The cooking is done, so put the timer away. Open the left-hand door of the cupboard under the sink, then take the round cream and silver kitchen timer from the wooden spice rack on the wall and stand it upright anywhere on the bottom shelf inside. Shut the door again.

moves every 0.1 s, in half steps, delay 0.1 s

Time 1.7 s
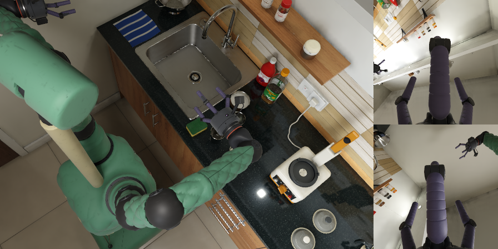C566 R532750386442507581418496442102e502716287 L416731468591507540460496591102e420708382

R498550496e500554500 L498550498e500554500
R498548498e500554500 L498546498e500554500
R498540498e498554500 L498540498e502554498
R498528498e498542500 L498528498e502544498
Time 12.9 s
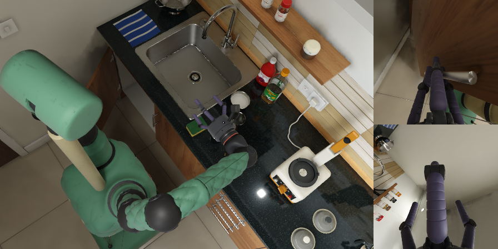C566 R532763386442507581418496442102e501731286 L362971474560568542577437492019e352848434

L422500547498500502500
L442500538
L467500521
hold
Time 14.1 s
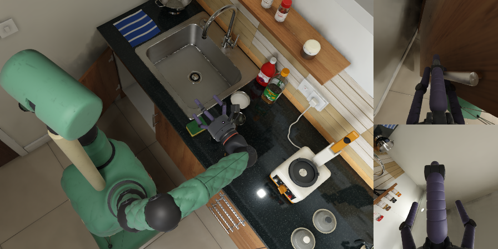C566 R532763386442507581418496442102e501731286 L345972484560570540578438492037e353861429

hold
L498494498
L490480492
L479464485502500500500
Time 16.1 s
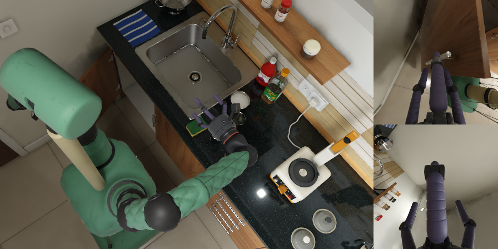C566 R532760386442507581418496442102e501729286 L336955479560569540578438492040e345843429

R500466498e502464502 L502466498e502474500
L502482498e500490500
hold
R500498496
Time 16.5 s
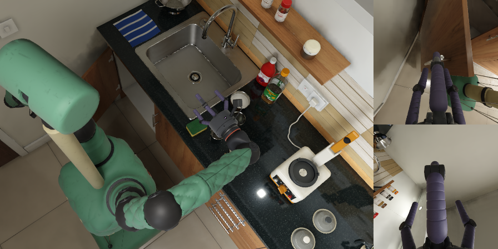C566 R532754386442507581418496442102e502722286 L336949479560569540578438492040e346837429

hold
hold
hold
R516498505500504492493 L500476498502496498540
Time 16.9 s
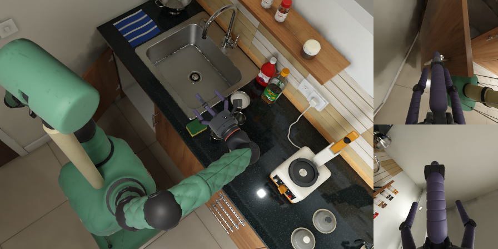C566 R532754386442507581418496442102e501722286 L336949479560569540578438492040e345837429

R532498513501508484500 L500454500504492494540
R553498522499512474500 L502428500506486492540
R569498529497516466500 L506416498506484492540
R579498533497518462500 L516406497506482492536
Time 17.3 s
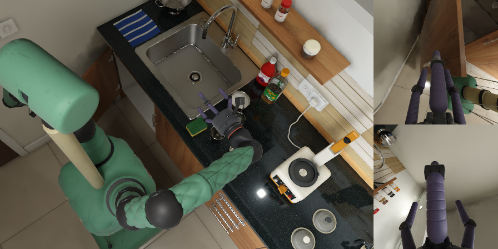C566 R537754389446512583416503445102e503722287 L336943479560567544577436494052e344830429

R583498535500520460500 L524404495506482490500
R583498537500520460500 L538406493506484488500
R583498537498520458500 L550412490507484486500
R583496537498520458500 L566426489505484486500
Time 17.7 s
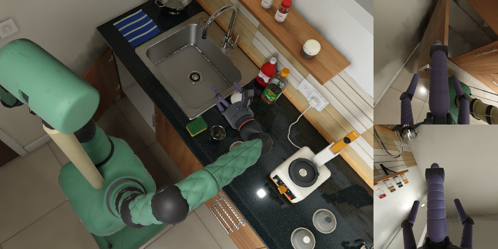C566 R551754395460524588414523454095e507723291 L340927479557562554574432500088e342811430

R583496535498520458500 L579440485501484486500
R585496535500522460500 L591460486499486486500
R585496535500522458500 L597474484499488486500
R583498535500520458500 L601486482499490486500
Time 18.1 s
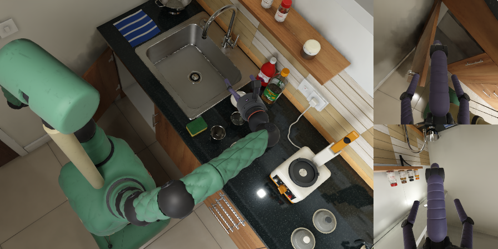C566 R566754403478534591418544464095e511723294 L353915477556557560568427507088e345798432

R581496535498520458500 L601492482497492486500
R583496535498520460500 L601496480496492488500
R583494535500522458500 L601498480494492488500
R583496535500520458500 L601498480494494490500
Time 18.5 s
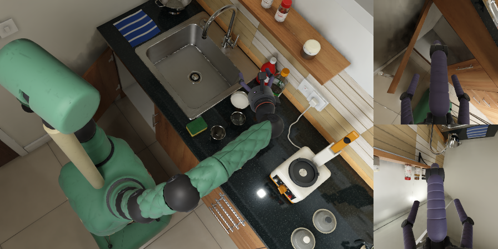C566 R581754410498538592428563472095e514725299 L371914474556554562561422512088e350795435

R583496533500520458500 L601498480494496492500
R583494533500520460500 L601498480494498494500
R583494533500522458500 L601500480492498496500
R583494533500522458500 L601498480492500498500
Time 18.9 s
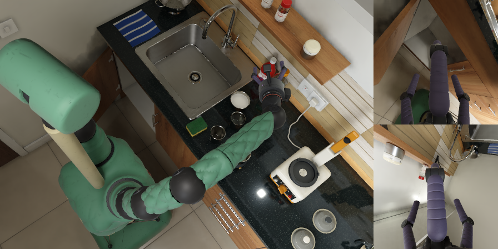C566 R596754417518537591443580479095e518727305 L389915471557553562557419517088e355795439

R583494533498520458500 L601498478492502498500
R583494533498520458500 L599496474492506498500
R581494535500520458500 L597496472492506500500
R579494533500520460500 L591494470492506500500
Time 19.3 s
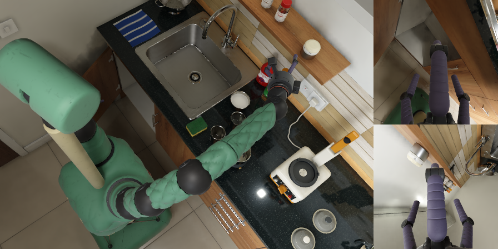C566 R611753423537531587463592483095e523730312 L408915467558556559556420521088e363795444

R575494531499520462500 L583492469494506502500
R563494524499516468500 L571492469494506502500
R547496518499512474500 L555490472494506502500
R528494507501508484500 L533492481
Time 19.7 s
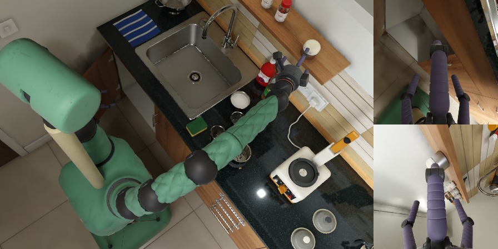C566 R625753430553521582484598485095e528736320 L423914462560559554557421523088e371795448

hold
hold
hold
hold
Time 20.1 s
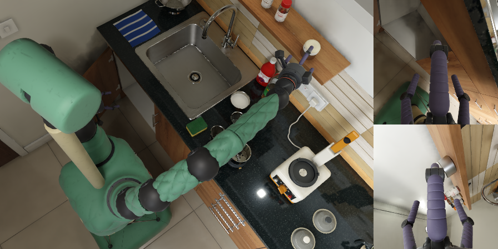C566 R628752431557518580490598486095e529739323 L427914460560560552558422523088e374794449

hold
hold
R500496494
hold
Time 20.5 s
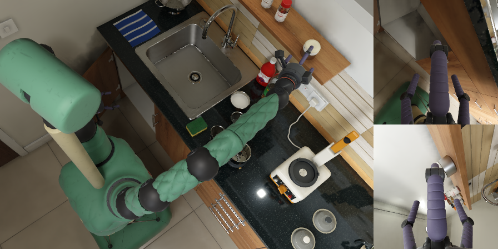C566 R628752431557518580490598486095e529739323 L427914460561560552558422523088e374794449

hold
R498496494
hold
hold
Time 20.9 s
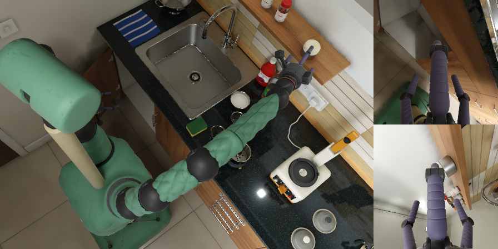C566 R628752431557517580490598486095e529739323 L427914460561560552558422523088e374794449

R510510512
R523522529
R538536552
R546536562
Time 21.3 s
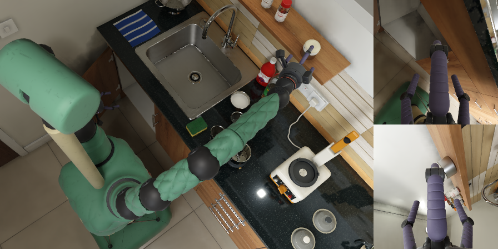C566 R630754433557518580490598485095e531740325 L427914460561560552558422523088e374794449

R546530562
R540518556
R534510547
R528506539
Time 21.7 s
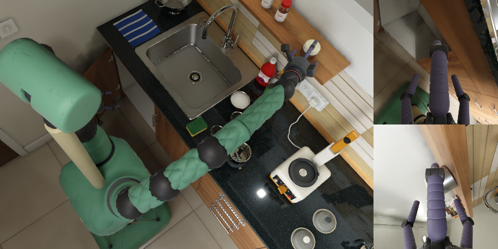C566 R638760445557518580490598485095e538749336 L428914460561560552558422523088e374794449

R519504525
hold
hold
hold
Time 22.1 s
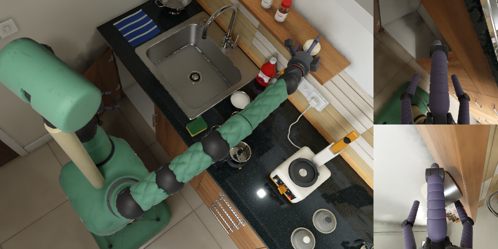C566 R642762451557518580490598485095e542756344 L427914460561560552558422523088e374794449

hold
hold
hold
R500498496500500500460
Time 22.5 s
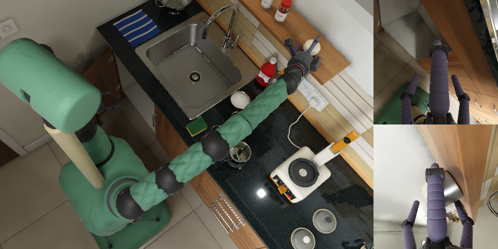C566 R642762451557517580490598486095e542756344 L427914460561560552558422523088e374794449

R498496494502500500460
R498496494502500500460
hold
hold
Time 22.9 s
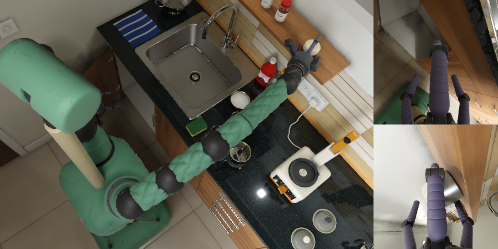C566 R642762451557517580490599486095e542756343 L427914460561560552558422523088e374794449

R498498496500500500460
R498498496500500500460
R498498496500500500460
R498498496500500500460
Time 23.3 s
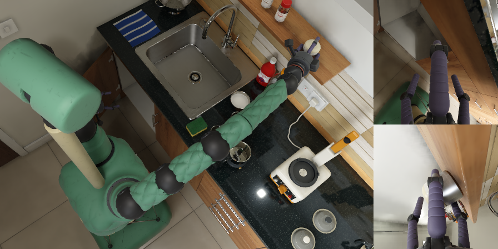C566 R642762451557517580490599486072e542756343 L427914460561560552558422523088e374794449

hold
hold
hold
hold
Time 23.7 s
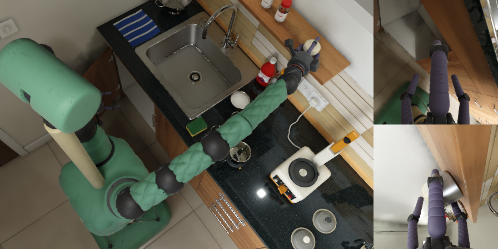C566 R642762451557517580490599486072e542756344 L427914460561560552558422523088e374794449

hold
hold
hold
hold
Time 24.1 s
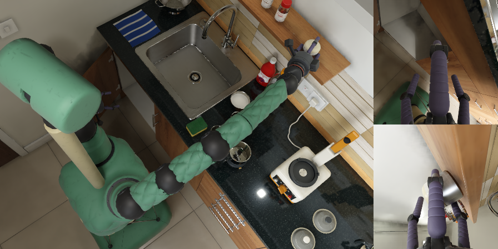C566 R642762451557517580490599486072e542756344 L427914460561560552558422523088e374794449

hold
hold
hold
hold
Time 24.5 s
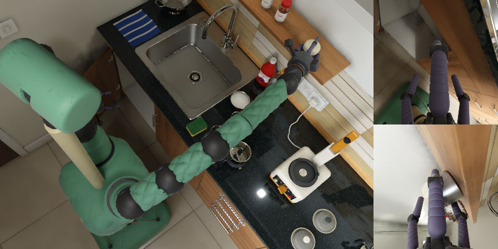C566 R642762451557517580490599486072e542756344 L427914460561560552558422523088e374794449

hold
hold
hold
hold
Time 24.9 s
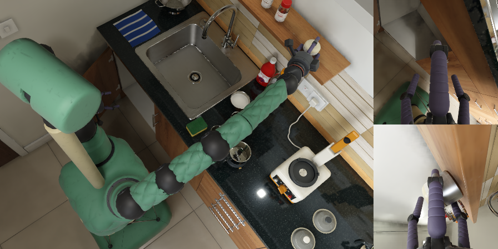C566 R642762451557517580490599486072e542756344 L427914460561560552558422523088e374794449

hold
hold
hold
hold
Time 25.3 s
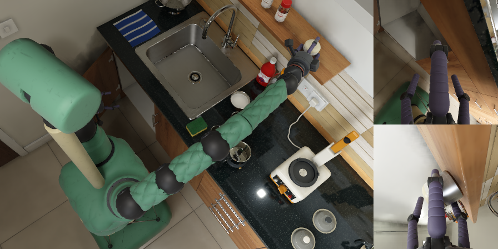C566 R642762451557517580490599486072e542756344 L427914460561560552558422523088e374794449

hold
hold
hold
hold
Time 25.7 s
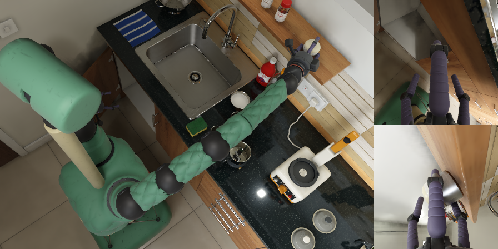C566 R642762451557517580490599486072e542756344 L427914460561560552558422523088e374794449

hold
hold
hold
hold
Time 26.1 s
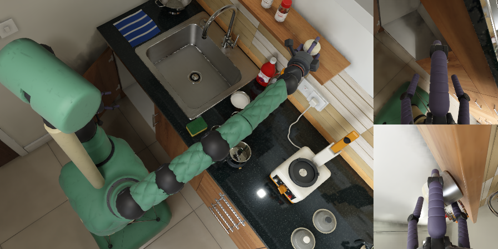C566 R642762451557517580490599486072e542756344 L427914460561560552558422523088e374794449

hold
hold
hold
hold
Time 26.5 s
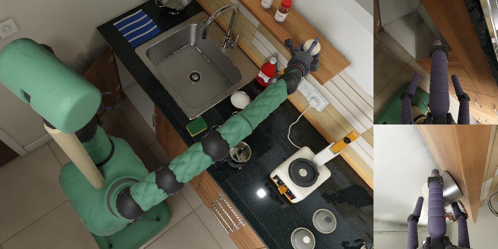C566 R642762451557517580490599486072e542756344 L427914460561560552558422523088e374794449

hold
hold
hold
hold
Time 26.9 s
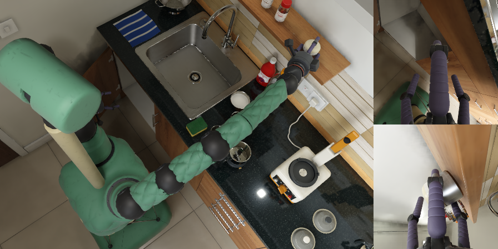C566 R642762451557517580490599486072e542756344 L427914460561560552558422523088e374794449

hold
hold
hold
hold
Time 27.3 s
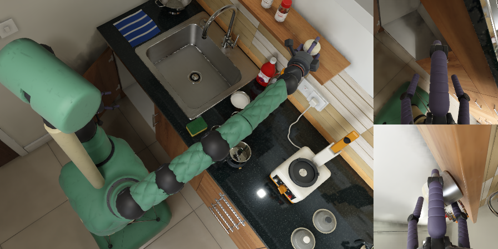C566 R642762451557517580490599486072e542756344 L427914460561560552558422523088e374794449

hold
R492488492 L504496492
R483470483 L513492484498502500500
R461460466498498500500 L517488479496502502500
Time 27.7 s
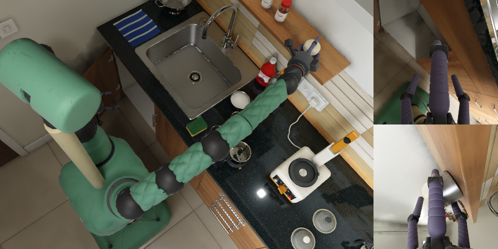C566 R642762451557517580490599486072e542756343 L427914460561560552558422523088e374794449

R438462446498496502500 L519486475
R419482433496494504500e453414416 L519486473496500502500
R407502426496492504500e449418410 L525486469494502502500
R403514428494490504500e445432412 L529486467494504504500
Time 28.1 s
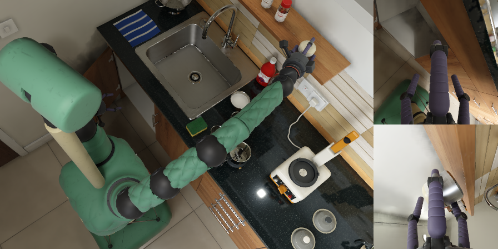C566 R633757444555519581489598485072e535744333 L431912456560562550559423525088e375793449

R399532432494488504500e445450418 L536484461492504504500
R394544436494484502500 L538482457492504504500
R392562446492482502500 L538480455492506504500
R394572456492480502500 L538480455494508504500
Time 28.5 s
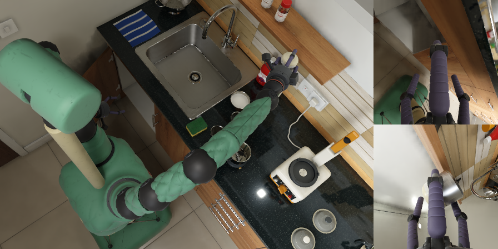C566 R615761432550522584489597481072e525733318 L437910450560565546561425527088e380790450

R397580464492478502500 L538480453494510506500
R399584468492476502500 L540480456494510506500
R399584468492476502500 L540480454494512506500
R399584468492478502500 L540480454494512504500
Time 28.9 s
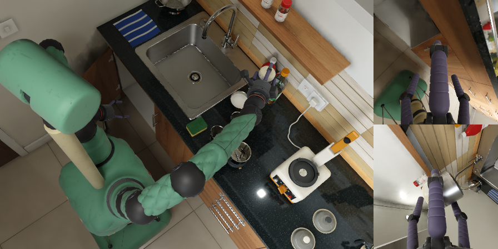C566 R596775425539527588491596475072e517733309 L444907442560569540565429527088e385787451

R399584468492478502500 L540480454496514504500
R399584468492478502500 L538480455496514506500
R399584468492476502500e485502481 L538480455498516506500
R399584468492476502500e489504486 L538482455498518506500
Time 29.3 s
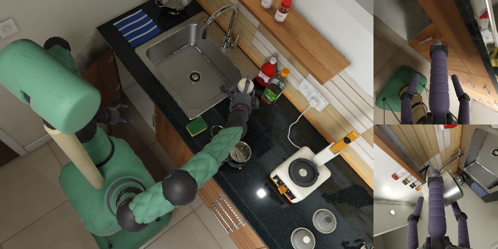C566 R578791420527532591494595469072e512734303 L451904434561572533569431524088e392784452

R399584468494476502500e488508488 L538482455498518506500
R399586468492478502500e490510492 L538482455498520506500
R399582468494478502500 L536480457500520504500
R399582470492478502500 L534482459502520504500
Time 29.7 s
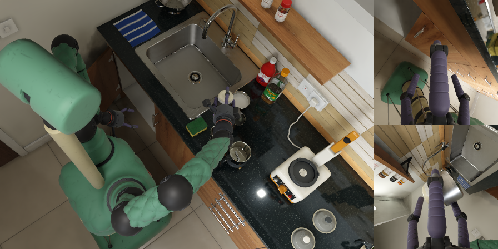C566 R561806415514536592498593464072e509735301 L458901427561575525574435517088e401781453

R399584470492478502500 L532482461502520504500
R399584468492478502500 L532484461502520504500
R401586468492476500500 L529484465502520504500
R403586470494476500500 L529484467504520502500
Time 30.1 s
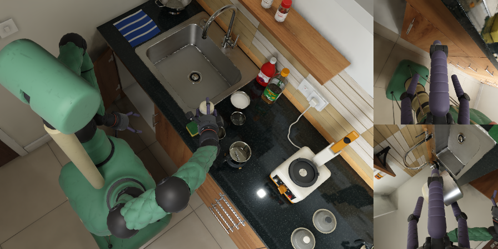C566 R543822410501541591502591459072e507738300 L464898420561577518577437507088e409778452

R405590472494476502500 L527484467504520502500
R407594474492478502500 L527486467504520502500
R411598477492478500500 L525486469504520504500
R417600479492478500500 L525486469504520502500
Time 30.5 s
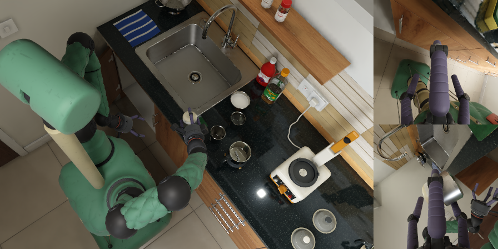C566 R526839405488544589508590456072e509743302 L469896414562578512578438496088e418775451

R421604483494476500500 L523486471506518502500
R425606485494476500500 L523488471506518502500
R428610489494476500500 L521488473506518502500
R434612489494476498500 L519488475506518502500
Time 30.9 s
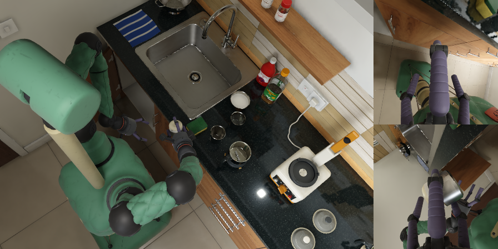C566 R511858402475548584515588454072e514753309 L474894409561579507578440484088e426772449

R438616494494476498500 L517488479506516500500
R442618496494478498500e542590558 L515490483504512500500
R446620498494478498500 L513492484504510500500
R452620500494478498500 L511494486504510500500
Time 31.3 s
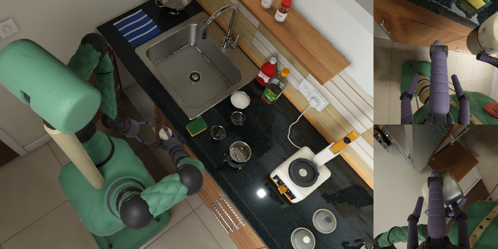C566 R500879402463551578522586454072e521768319 L477893406561579504577441475088e431770447

R456618502494478496500 L506494490
R460612504494480496500
R466594503494484496500
R476570501496488498500
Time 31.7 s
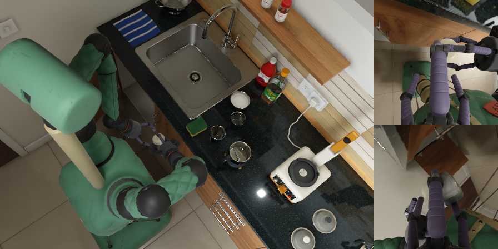C566 R492901403454554570530584455072e527787329 L479892404561579502576442470088e434769446

R486538499498492498500
hold
R498500498
hold
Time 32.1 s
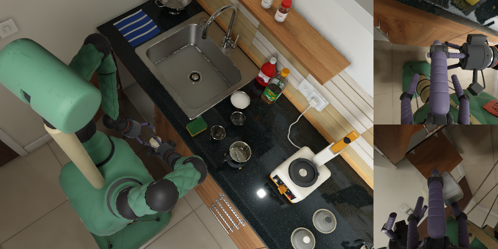C566 R489911403450556566533583456072e528795333 L479892404561579502576442470088e434769446

hold
hold
hold
hold
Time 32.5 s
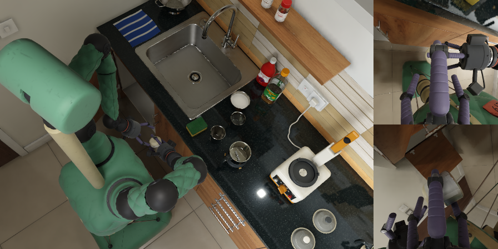C566 R489911403450556566534583456072e528795333 L479892404561579502576442470088e434769446

hold
hold
hold
hold
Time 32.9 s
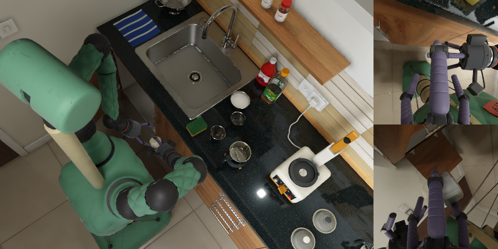C566 R489911403450556566534583456072e528795333 L479892404561579502576442470088e434769446

hold
hold
hold
hold
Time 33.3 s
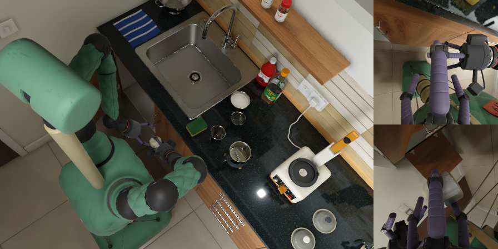C566 R489911403450556566534583456072e528795333 L479892404561579502576442470088e434769446

hold
hold
hold
hold
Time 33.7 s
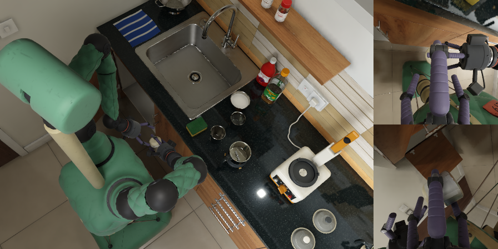C566 R489911403450556566534583456072e528795333 L479892404561579502576442470088e434769446

hold
hold
hold
hold
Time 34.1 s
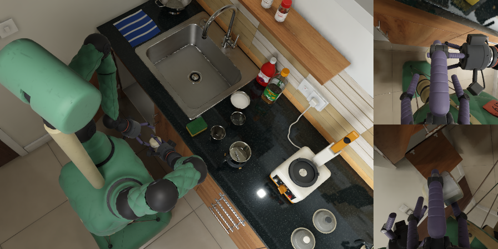C566 R489911403450556566534583456072e528795333 L479892404561579502576442470088e434769446

hold
hold
hold
hold
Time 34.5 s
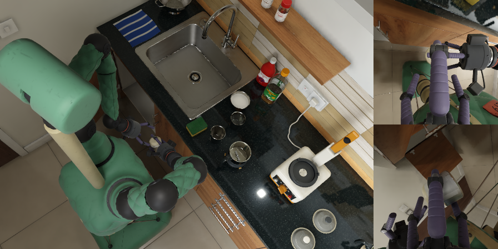C566 R489911403450556566534583456072e528795333 L479892404561579502576442470088e434769446

hold
hold
hold
hold
